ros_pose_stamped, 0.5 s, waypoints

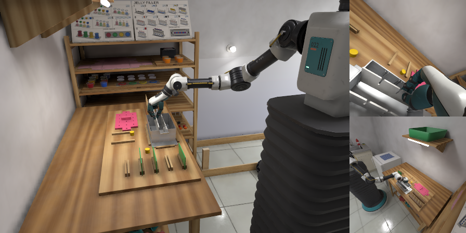R 482 -583 118, 7 -7 -100, 99 -10 8, 0, tips 14 39 124, 23 51 126, 6 52 125, -10 43 56, -21 40 53. Base. Camera 674 605 630, -22 -89 -39, -97 25 -2
pose: {position: {x: 0.4823, y: -0.5832, z: 0.1175}, orientation: {x: 0.741, y: 0.670, z: 0.002, w: 0.049}}
gripper: {position: 0.0000}
thumb: {thumb_x: 0.0142, thumb_y: 0.0389, thumb_z: 0.1240}
index: {index_x: 0.0230, index_y: 0.0511, index_z: 0.1256}
middle: {middle_x: 0.0057, middle_y: 0.0524, middle_z: 0.1252}
ring: {ring_x: -0.0102, ring_y: 0.0428, ring_z: 0.0565}
little: {little_x: -0.0211, little_y: 0.0397, little_z: 0.0526}
base: {forward: 0.0000, left: 0.0000, turn_left: 0.000}

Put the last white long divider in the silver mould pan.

pose: {position: {x: 0.4816, y: -0.5855, z: 0.1043}, orientation: {x: 0.742, y: 0.670, z: 0.025, w: 0.022}}
thumb: {thumb_x: 0.0168, thumb_y: 0.0556, thumb_z: 0.1175}
index: {index_x: 0.0207, index_y: 0.0410, index_z: 0.1214}
middle: {middle_x: 0.0053, middle_y: 0.0445, middle_z: 0.1212}
ring: {ring_x: -0.0106, ring_y: 0.0423, ring_z: 0.0556}
little: {little_x: -0.0204, little_y: 0.0396, little_z: 0.0530}
base: {forward: 0.0001, left: -0.0001, turn_left: 0.000}
